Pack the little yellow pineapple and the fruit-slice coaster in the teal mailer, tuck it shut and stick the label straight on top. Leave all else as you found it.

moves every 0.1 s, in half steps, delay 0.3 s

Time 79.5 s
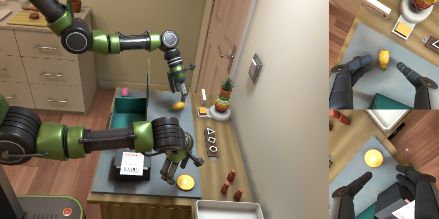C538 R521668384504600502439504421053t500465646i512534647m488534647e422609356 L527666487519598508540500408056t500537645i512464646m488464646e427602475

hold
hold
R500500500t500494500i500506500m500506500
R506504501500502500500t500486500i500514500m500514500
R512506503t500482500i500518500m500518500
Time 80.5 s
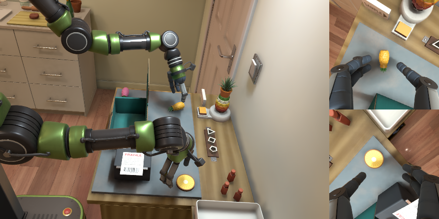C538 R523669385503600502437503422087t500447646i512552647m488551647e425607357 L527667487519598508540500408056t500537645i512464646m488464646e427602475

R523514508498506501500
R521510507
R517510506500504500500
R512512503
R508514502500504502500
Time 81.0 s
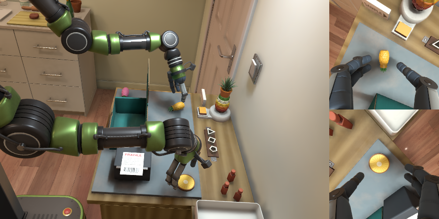C538 R528673386501600500435501424090t500446646i512553647m488553647e432603359 L527667487519598508540500408056t500537645i512464646m488464646e427602475

R504516501t500504500i500496500m500496500
R500524500t500503500i500498500m500498500
R498532500t500506500i500495500m500495500
R498540500t500501500i500499500m500499500
R497540497t500504500i500496500m500496500
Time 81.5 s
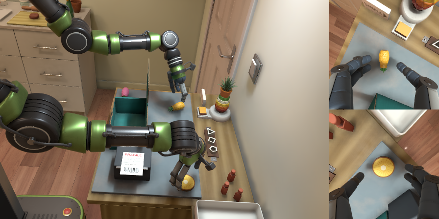C538 R531676387500600500433500426089t500446646i512553647m488553647e436601360 L527667487519598508540500408056t500537645i512464646m488464646e427602475

R497528497t500499500i500499500m500499500
hold
R498502500t500499500m500501500
hold
Ri500501500
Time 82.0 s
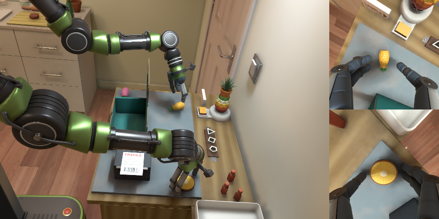C538 R531684387500600500433500426080t500451646i512548647m488548647e439598360 L527667487519598508540500408056t500537645i512464646m488464646e427602475

Rt500504500i500496500m500496500
Rt500512500i500488500m500488500
hold
Rt500511500i500488500m500488500
Rt500503500i500498500m500497500
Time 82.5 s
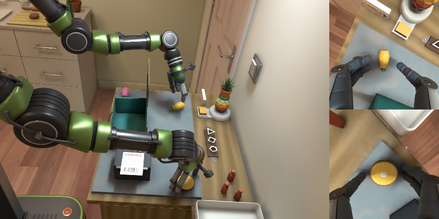C538 R531684387500600499433499426077t500453646i512547647m488547646e439598360 L527667487519598508540500408056t500537645i512464646m488464646e427602475

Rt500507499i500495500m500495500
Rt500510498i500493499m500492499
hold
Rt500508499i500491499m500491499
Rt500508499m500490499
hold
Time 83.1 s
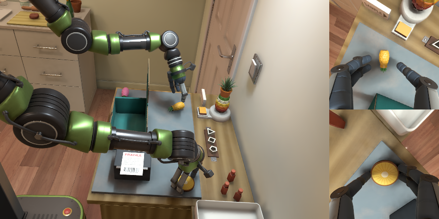C538 R531684387500600500433500426059t500463645i512538647m488539646e439598360 L527667487519598508540500408056t500537645i512464646m488464646e427602475

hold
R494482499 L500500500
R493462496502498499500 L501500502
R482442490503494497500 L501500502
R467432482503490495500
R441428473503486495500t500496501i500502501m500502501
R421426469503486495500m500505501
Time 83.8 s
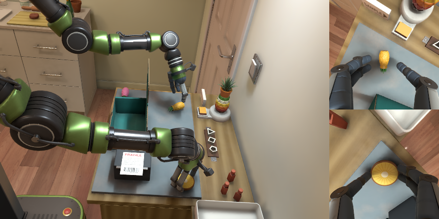C538 R531681387500600500433500426053t500465645i512535646m488536646e437599360 L528667487519598508540500408056t500537645i512464646m488464646e427602475

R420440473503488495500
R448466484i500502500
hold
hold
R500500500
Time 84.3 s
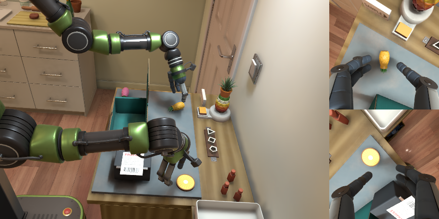C538 R517665381505600503441506420053t500464645i512534647m488534646e417611355 L528667487519598508540500408056t500537645i512464646m488464646e427602475

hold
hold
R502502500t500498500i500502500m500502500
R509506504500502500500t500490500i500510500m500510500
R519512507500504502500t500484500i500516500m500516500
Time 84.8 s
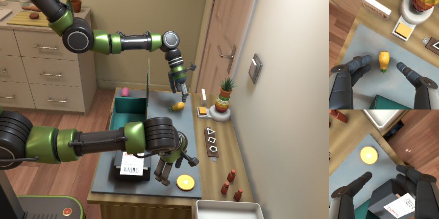C538 R517665381505600503441505419053t500464645i512535647m488535646e417611355 L528667487519598508540500408056t500537645i512464646m488464646e427602475

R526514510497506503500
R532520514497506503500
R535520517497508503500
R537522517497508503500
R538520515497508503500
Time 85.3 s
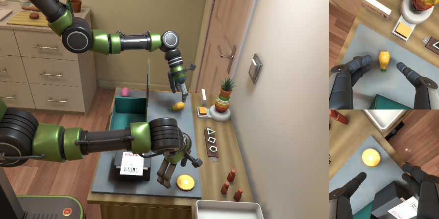C538 R520668383503600502439503421082t500450646i512549647m488549647e421609355 L528667487519598508540500408056t500537645i512464646m488464646e427602475

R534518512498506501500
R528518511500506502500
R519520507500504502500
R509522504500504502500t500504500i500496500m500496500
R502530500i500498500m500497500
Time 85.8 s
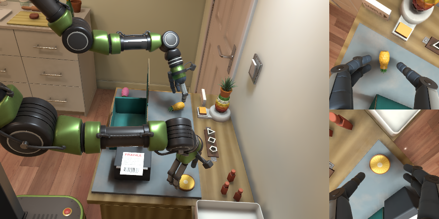C538 R529673387500600500434500425085t500448645i512551647m488551646e433602359 L528667487519598508540500408056t500537645i512464646m488464646e427602475

R500536500i500497500m500497500
R496542499t500503500i500497500m500497500
R496540499t500501500i500499500m500499500
R498526500i500499500
R499512498t500499500
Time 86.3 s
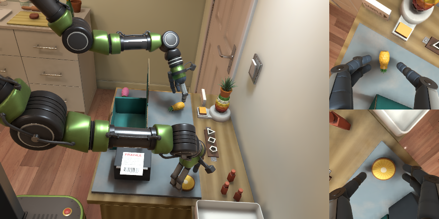C538 R531681387499600499433499426078t500452645i512548647m488547646e438599360 L528667487519598508540500408056t500537645i512464646m488464646e427602475

hold
hold
hold
Rt500504500i500496500m500495500
Rt500512500i500488500m500488500
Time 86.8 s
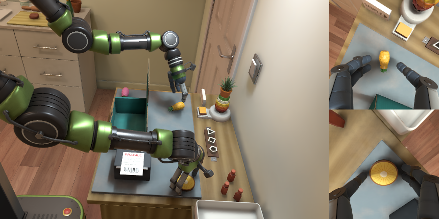C538 R531684387499600499433499426077t500453645i512547646m488547646e440597360 L528667488519598508540500408056t500537645i512464646m488464646e427602475

Rm500488500
Rt500512500i500488500m500488500
Rt500504500i500498500m500498500
Rt500509499i500496500m500494500
Rt500515498i500492499m500490499
Rt500516497i500490498m500488498
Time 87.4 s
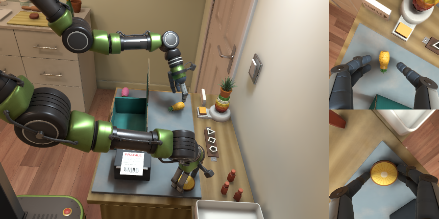C538 R531684387500600500433499426059t500461645i512537647m488537647e440597360 L528667488519598508540500408056t500537645i512464646m488464646e427602475

Rt500517497i500488498m500486498
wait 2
R494496499
R494492499
R496484499
R498476500
R496472499
R496470499
R496478499
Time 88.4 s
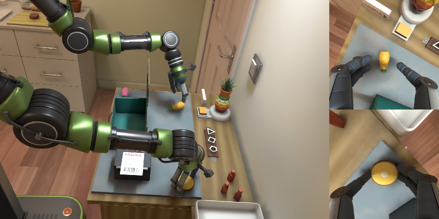C538 R531683387499600499433499426057t500463645i512536646m488537647e438598360 L528667487519598508540500408056t500537645i512464646m488464646e427602475

hold
hold
R499498498
hold
hold
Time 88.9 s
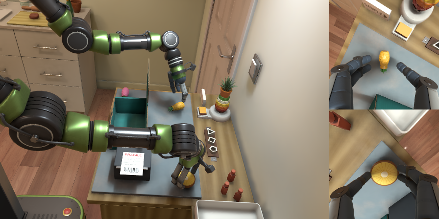C538 R531679387499600499433499426057t500463645i512536646m488537647e437600360 L528667487519598508540500408056t500537645i512464646m488464646e427602475

hold
R487474495500496498500
R474452490500492498500
R447432481501488496500
R424428476501486494500
R401432474501486494500
R390438478501488494500
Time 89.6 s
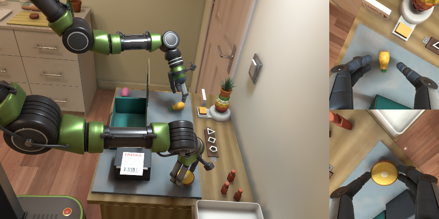C538 R529674386500600499435500424057t500463645i512536646m488537647e434602359 L528667487519598508540500408056t500537645i512464646m488464646e427602475

R384448487501488494500
R382456496502488492500
R380464511500488492500
R381470525500488492500
R385478544497486493500
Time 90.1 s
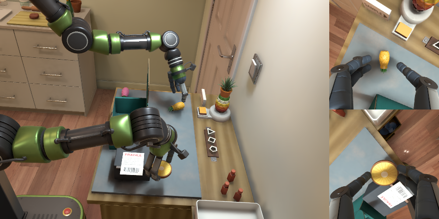C538 R504659382507600501444505417057t500463645i512536646m488537647e405615354 L528667487519598508540500408056t500537645i512464646m488464646e427602475

R394484563497486493500
R410492583497486493500
R425498597497486495500
R443504608497486497500
R458506615496486499500
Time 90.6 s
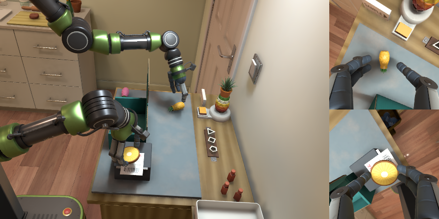C538 R479654393513599500453507412057t500463645i512536646m488537647e383618351 L528667487519598508540500408056t500537645i512464646m488464646e427602475

R473508621498488501500
R481508623498488501500
R491508623497488503500
R496508620495488503500
R499506607497490503500
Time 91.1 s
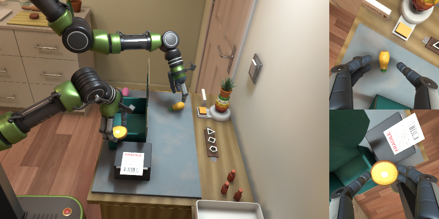C538 R471655416514599498462504408057t500463645i512536646m488537647e384618352 L528667487519598508540500408056t500537645i512464646m488464646e428602475

R498504586497490503500
R498502551
hold
R498500501502500500500
hold
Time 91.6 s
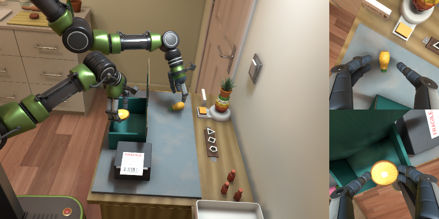C538 R470657440512599496470500405057t500463645i512536646m488537647e396616364 L528667488519598508540500408056t500537645i512464646m488464646e427602475

hold
hold
hold
R500498498
R501498496
hold
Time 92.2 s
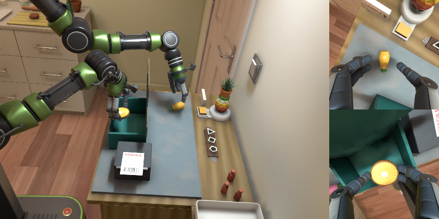C538 R470658442512599496470500405057t500463645i512536646m488537647e398615366 L528667487519598508540500408056t500537645i512464646m488464646e427602475

hold
hold
hold
R500520498 L499522498500498500500
R504544499 L499546498t500496500i500504500m500504500
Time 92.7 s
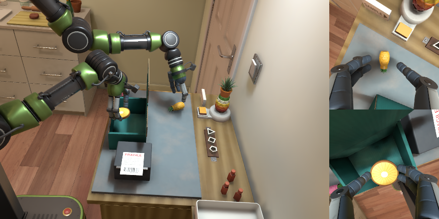C538 R470658441512599496470500405057t500463645i512536646m488537647e398615366 L528667488519598508540500408056t500537645i512464646m488464646e427602475

R507564497 L499558498500496500500t500494500
R509572498 L499552498t500497500i500503500m500503500
R507574497 L499546498t500493499i500506499m500506499
R506572499 L499540498t500501500i500501500m500501500
R504558499 L498526500t500501500
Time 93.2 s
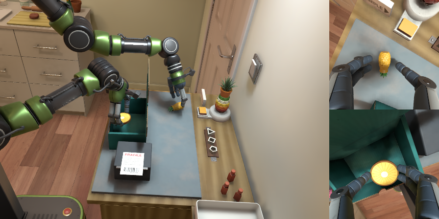C538 R472667441512599496470500405057t500463645i512536646m488537647e398615366 L528676488518598509542500409048t500533645i512467646m488467646e429600476

R502544499
R500532498
R500524498
R500514498
L497498497
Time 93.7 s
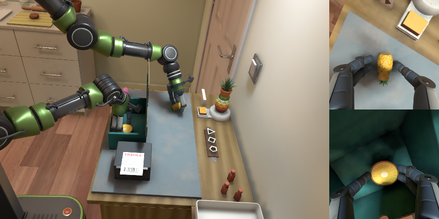C538 R473680442512599496470500405057t500463645i512536646m488537647e399615367 L528682488519598509542500409047t500533645i512469646m488469646e431599476

hold
hold
hold
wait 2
L499496496
hold
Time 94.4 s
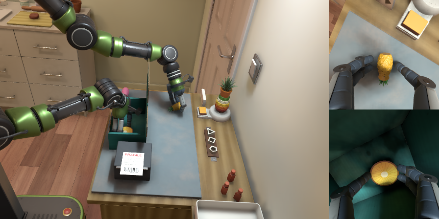C538 R473682442512599496470500405057t500463645i512536646m488537647e400615367 L528682488519598509542500409047t500533645i512469646m488469646e431599476

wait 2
Rt500512498i500491499m500489498 Lt500496500i500504500m500504500
Rt500504500i500497500m500496500 Lt500489500i500511500m500511500
Rt500499500i500501500m500501500 Lt500489500i500511500m500511500
Rt500498500i500502500m500502500 Lt500489500i500512500m500512500
Rt500497500i500503500m500503500 Lt500499500i500501500m500500499
Rt500496500i500504500m500504500 Lt500494497i500503498m500503498
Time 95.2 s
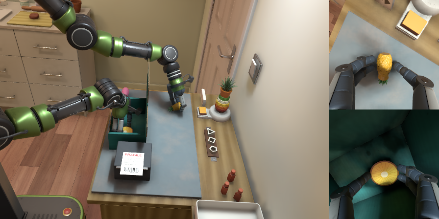C538 R473682442512599496470500405058t500462645i512537647m488537647e400615367 L528682487519598509542500409036t500527645i512474646m488474646e431599476

Rt500495500i500505500m500505500 Lt500489495i500507497m500507497
Lt500487495i500509496m500509497
Ri500503500m500502500 Lt500488496i500511497m500511497
hold
hold
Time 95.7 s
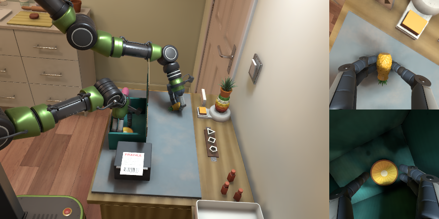C538 R474682442512599496470500405069t500456645i512542647m488543647e400615367 L528682487519598509542500409029t500523644i512477646m488477646e431599476

hold
R494468499 L496476499500500498500
R490438498 L491452504
R486408497 L475426517499500496500
R484400496500498500500t500504500i500496500m500496500 L457412533497500495500
R487408495501494494500t500512500i500488500m500488500 L439408547496500493500
